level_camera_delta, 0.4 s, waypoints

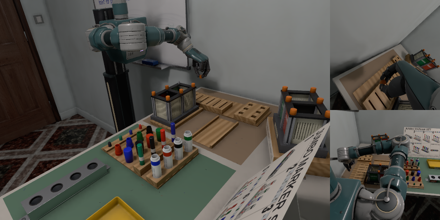R 152 366 1060, 1 100 0, 93 0 -38, 8, tips 15 36 124, 24 59 126, 7 59 125, -9 41 58, -21 40 53. Base. Camera 490, -4 46 89, 100 8 0

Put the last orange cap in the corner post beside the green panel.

R440460450500485500492t501507498i499496499m500497499r499502499l500501499 B501500500
